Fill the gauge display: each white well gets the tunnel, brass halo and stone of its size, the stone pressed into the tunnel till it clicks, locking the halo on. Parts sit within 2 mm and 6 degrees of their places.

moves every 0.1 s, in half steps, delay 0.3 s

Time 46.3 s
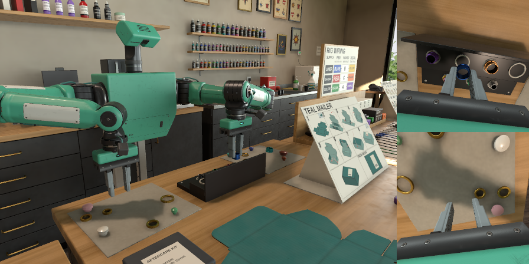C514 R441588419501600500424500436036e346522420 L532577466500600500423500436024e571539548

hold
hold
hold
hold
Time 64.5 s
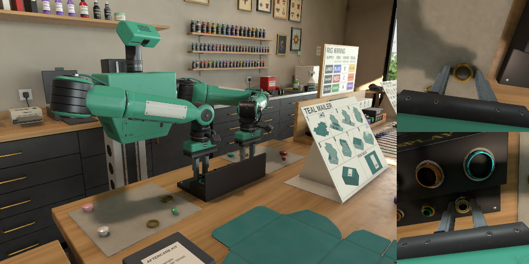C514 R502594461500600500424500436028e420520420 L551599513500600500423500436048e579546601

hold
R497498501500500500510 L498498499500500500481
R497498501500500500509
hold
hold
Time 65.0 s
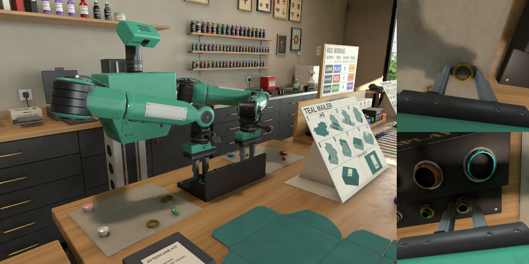C514 R502595461500600500423500436034e420521420 L551599513500600500423500436048e579546601

hold
hold
R497492501 L496494500
R497464498 L495466497
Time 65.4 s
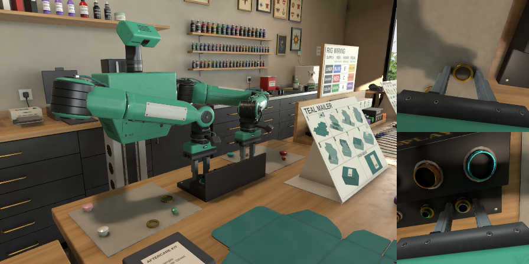C514 R502595461500600500423500436037e420521420 L551599513500600500423500436037e579546601

R493432492501500498505 L491436491
R483416472 L481422469
R469422448500500500500 L468426446e507474426
R459452422 L457444426
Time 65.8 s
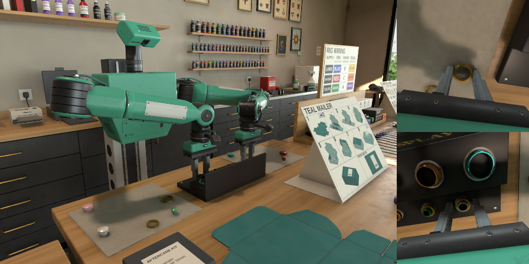C514 R502590461500600500423500436037e419517419 L551595513500600500423500436037e580544600

R450486408e430498482 L451462415
R446510404e430510482 L448476409
R448516405e429516483 L448480409
R448520405e434520486 L448482412
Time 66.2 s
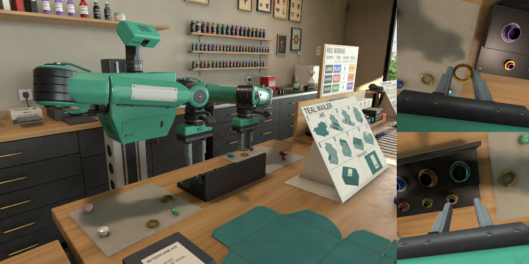C514 R495578449500600500423500436042e406513416 L544582501500600500423500436037e580540581

R448520405e441520490 L448482412
R449520403e442518493 L448482409
R449520403 L448486409
R450522406 L450490413
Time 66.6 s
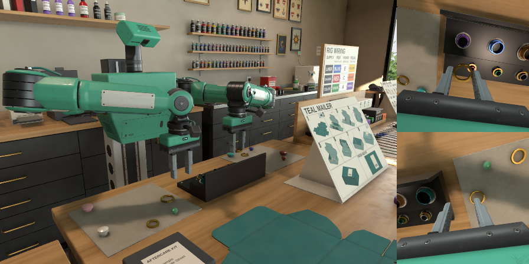C514 R484582426500600501424500436042e391517413 L532577479500600500423500436037e575539559

R452524414 L455496420
R464526434 L466510442
R476524457 L478520465
R489516483 L492516486
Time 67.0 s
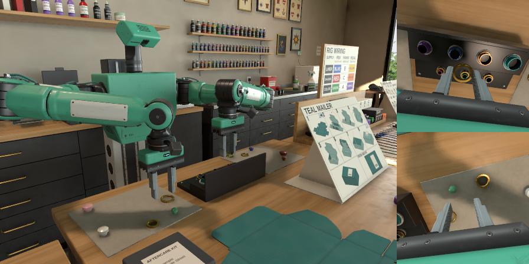C514 R474586407500600501424500436042e380521412 L523576462500600501423501436037e566537539

R497504496
hold
hold
hold
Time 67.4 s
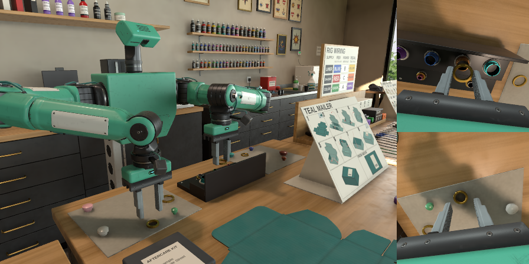C514 R470591399500600501424500436042e378523412 L519579455500600500423500436037e564539534

hold
R503496504
R503496506 L502500505
hold
hold
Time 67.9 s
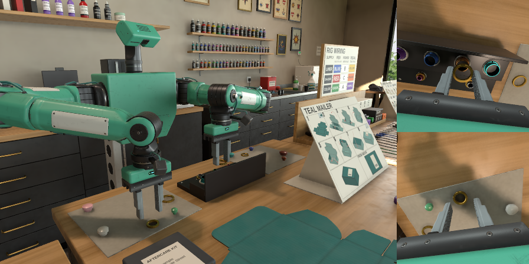C514 R470591399500600500423500436042e378523412 L519579455500600500423500436037e564539534

hold
R504520505 L502512501
R506540506 L502526501
R506544506 L502530501
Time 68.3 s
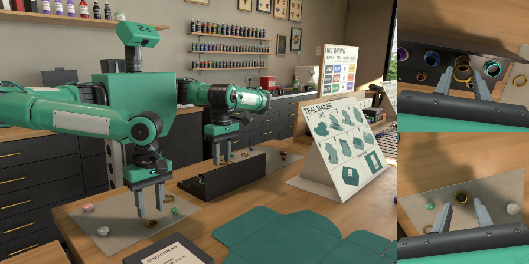C514 R470591400500600500424500436042e378523412 L519579455500600500423500436037e564539535

R501530503e507508499 L499522502
R499514502 L498514503
L498510503
L501506503
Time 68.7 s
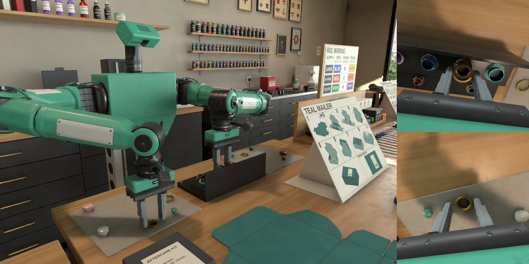C514 R472599400500600500424500436042e380526412 L520585455500600500423500436037e564542535

hold
hold
hold
L499504502
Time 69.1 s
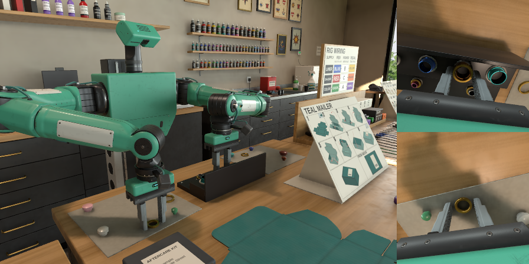C514 R471599400500600500424500436042e380526412 L520586455500600500423500436037e564543535

L499510502
L498512503
L500508504
L501504503
hold
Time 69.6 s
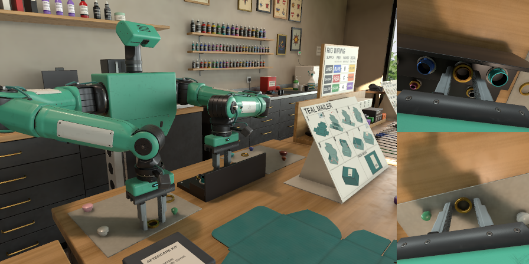C514 R471599400500600500423500436042e380526412 L519588455500600500423500436037e564544535

hold
R501500503500500500481 L499498502500500500510
L499498502500500500509
hold
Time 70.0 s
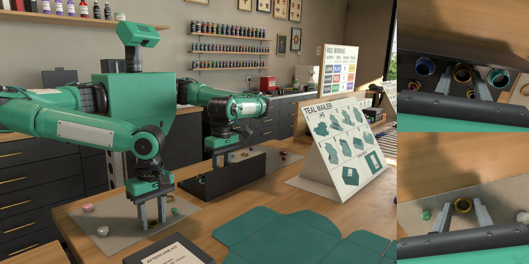C514 R471599400500600500423500436042e380526412 L519589455500600500423500436037e564545535

hold
R500494504 L500494504
R502466505 L502466508e503480502
R503432506 L508438518e510466510
R514408517 L520438550e525472537
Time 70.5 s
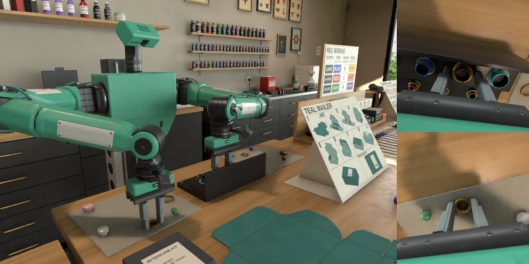C514 R471599400500600500424500436031e380526412 L519589455500600500423500436046e564544535

R526406531 L532462582e539484565
R546420549 L541486599e545500587
R561442564 L544504602e541510591
R571466574 L544512602e537512598
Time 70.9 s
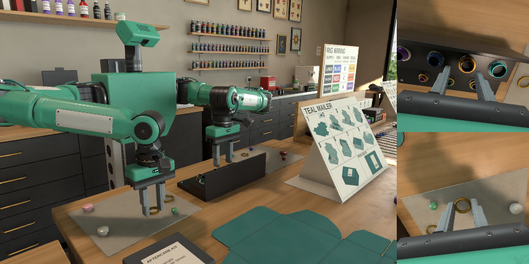C514 R474583403500600500423500436031e381519413 L523578464500600500423500436046e569539543

R574484578 L541516603e532510603
R574490580 L539514602
R574494580 L541516603
R573494579 L541516603
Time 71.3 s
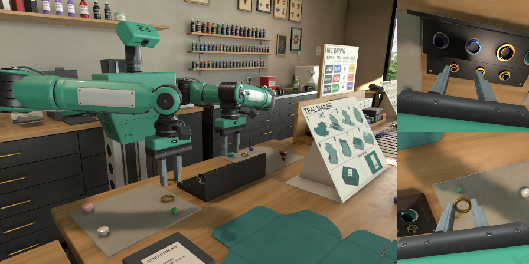C514 R486575415499600500423500436031e395514414 L531580482500600500423500436046e577540564

R574494578 L539514602
R574492578e585492529 L540514600
R573494579 L539514599
R573494579 L540516598
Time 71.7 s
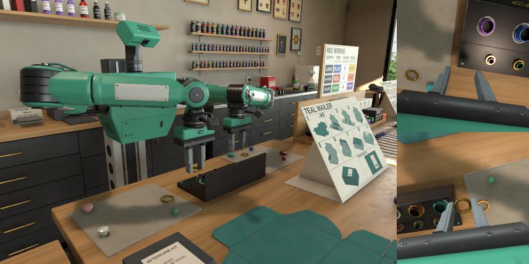C514 R502574432499600500423500436031e412513418 L540583504500600500423500436046e580542589

R572494577 L536518591
R572494577 L527522570
R572492577 L515522547
R572494577 L508514523
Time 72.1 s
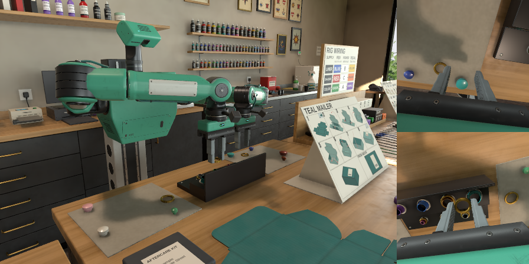C514 R518573449499600500423500436031e430512426 L548587525500600500423500436046e578541614

R572496577
R569506573e576504565 L497498501
R563518567
R543530549
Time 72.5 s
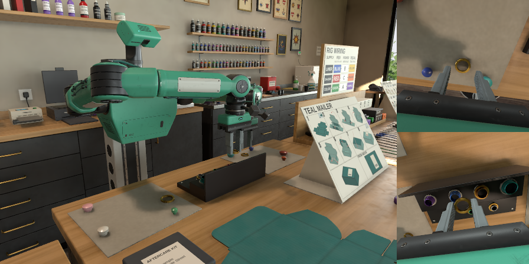C514 R534572465499600500423500436031e447513437 L552591533500600500423500436046e575540622

R521534528
R505522507
R498508499
hold
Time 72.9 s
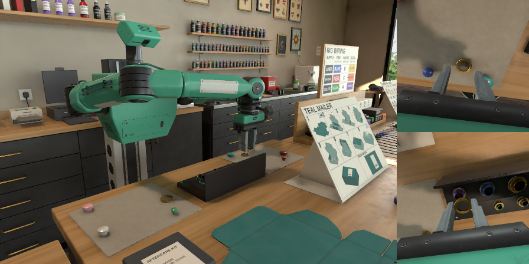C514 R546577477499600500423499436031e457515447 L552591533500600500423500436046e575540622

R496498503
hold
hold
L496498500
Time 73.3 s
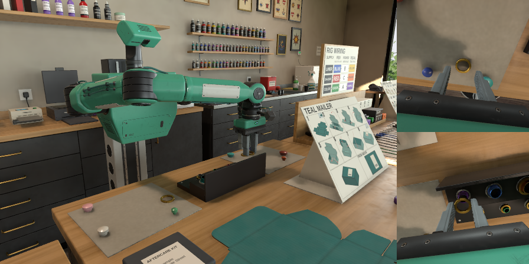C514 R546579478500600500423500436031e458516447 L552591533500600500423500436046e575540622

R495498497 L495498497
hold
R494498499
hold
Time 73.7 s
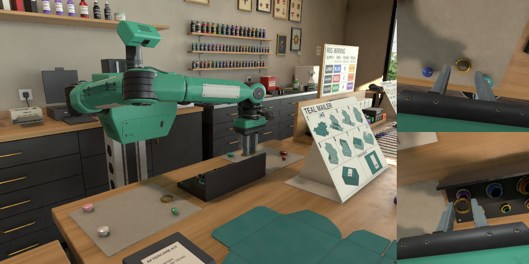C514 R546579478500600500423500436031e458516447 L551591533500600500423500436046e575540622

hold
R497512501 L496520503
R497526501 L496540503
R497530501 L496544503
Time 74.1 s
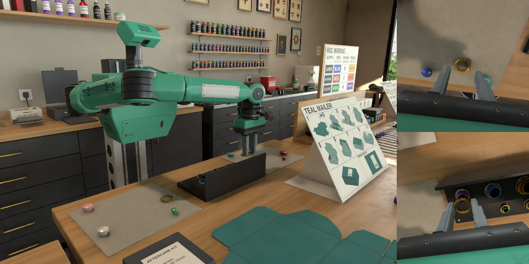C514 R546579477500600500423500436031e457516446 L551591533500600500423500436046e575540622

R497522501 L497530501e500502500
R496516503 L497514501
R496510503
R497506501
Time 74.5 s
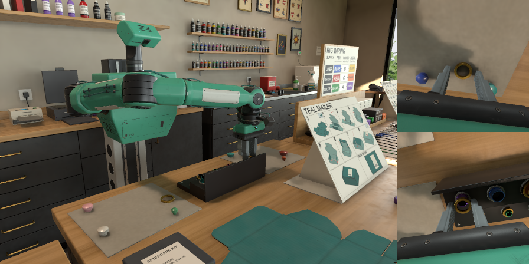C514 R546585477500600500423500436031e458519446 L551599533500600500423500436046e575542622

hold
hold
hold
hold
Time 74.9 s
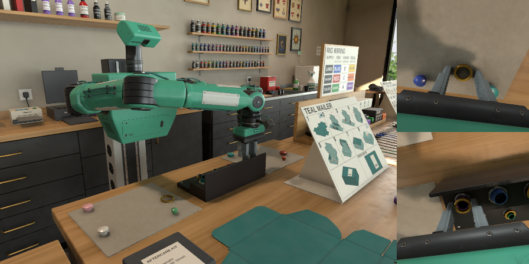C514 R546587478500600500423500436031e458520446 L551599533500600500423500436046e575542622

R497502501
R497508501
R497512501
R497510501
hold
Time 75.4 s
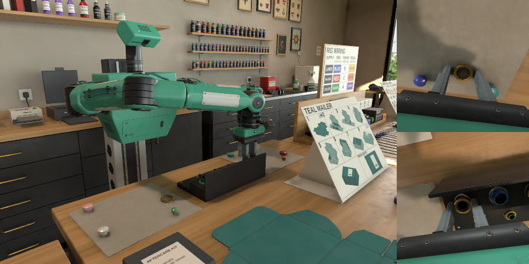C514 R546587478500600500423500436031e458521446 L551599533500600500423500436046e575542622

hold
R497500501500500500510 L497500501500500500480
R497500501500500500509
hold
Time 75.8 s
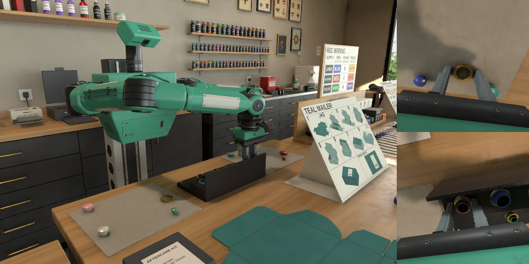C514 R546589478500600500423500436031e458521446 L551599533500600500423500436046e575542622

hold
R494478499 L496482495
R488446493 L495454488
R468430480498500499512 L488438468500500500490
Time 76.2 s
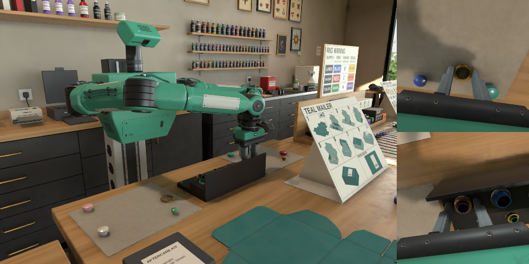C514 R546589478500600500424500436040e458522446 L551599533500600500423500436034e575542622

R436440462 L479440438
R413462447 L472454414
R404484438 L469466403
R402496438502500501500 L468476402
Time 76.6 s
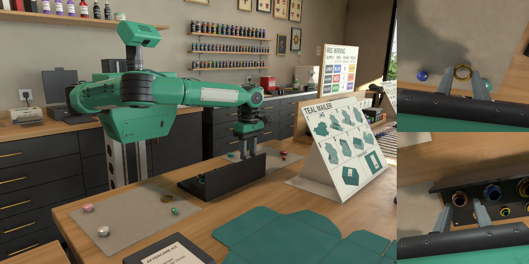C514 R542579475500600499424499436052e451515441 L550591529500600500423500436034e578541614

R401500440e409494442 L469478403e504498386
R401500440e407494448 L468480405e498494389
R401502440e404498454 L468480405e491494392
R401504440e400502458 L469480403
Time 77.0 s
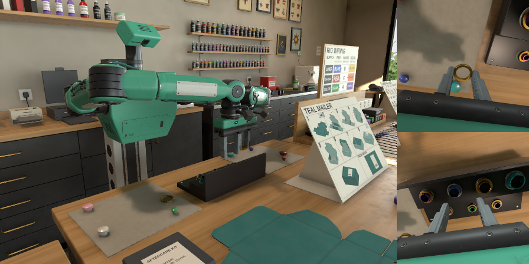C514 R522576462500600500424500436052e432512427 L544584508500600501423500436034e580542589

R402502438 L470478401
R402502438 L468480405
R402506441 L469484407
R409520445 L475492422
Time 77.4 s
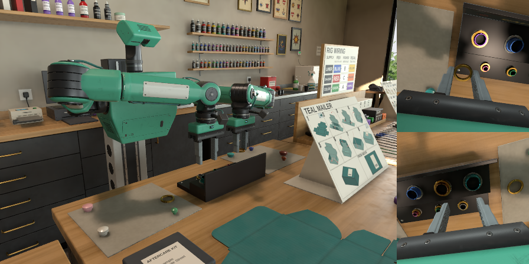C514 R499577448501600500424500436052e411512418 L538580485499600501423500436034e578540567

R420542451e416524486 L482504442
R440556464e443526491 L489508466
R466556483 L495504488498500499500
R489540496 L500500500
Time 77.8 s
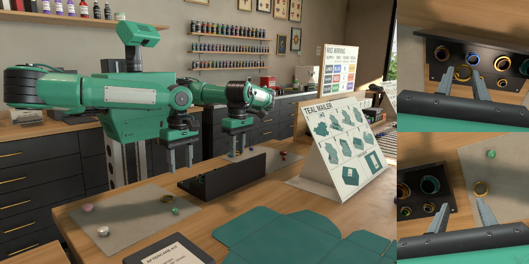C514 R483580436500600500424500436052e390515413 L533578469500600501423500436034e572539550

R497518501
hold
hold
hold
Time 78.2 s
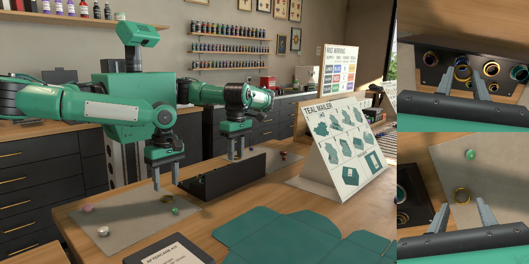C514 R476591433500600500424500436052e386519413 L532579466500600500423500436034e571540548

hold
R503498504 L501498503
L503498504
hold
hold
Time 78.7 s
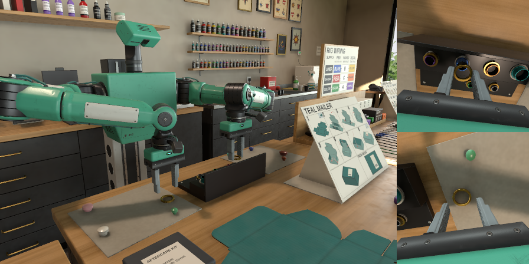C514 R476591433500600500424500436052e386519413 L532579466500600500423500436034e571540548

hold
R501522503 L498512503
R501542503 L498526503
R499544502 L501530503
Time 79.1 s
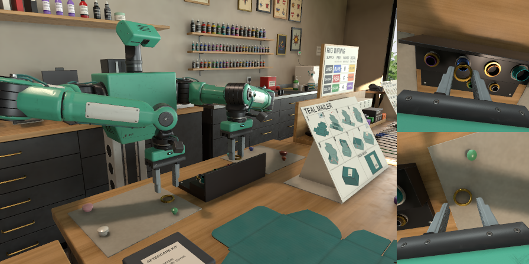C514 R476591433500600500424500436052e387519413 L533579466500600500423500436034e572540549

R499530502 L500522500
R499514502 L499516502
L498512503
hold
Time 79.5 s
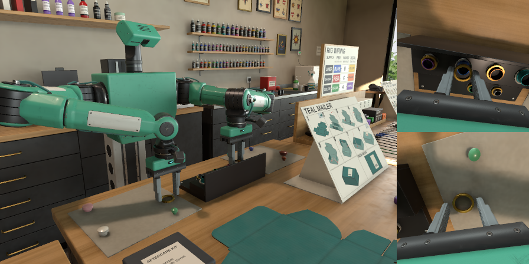C514 R477599433500600500424500436052e388523412 L533585466500600500423500436034e571543549

hold
hold
L499504502
L499510502
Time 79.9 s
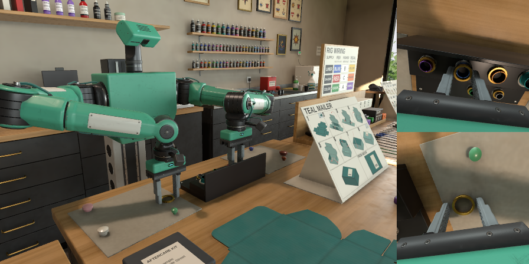C514 R477599433500600500424500436052e388524412 L533586467500600500423500436034e571544550

L499512502e500500500
L499510502
hold
hold
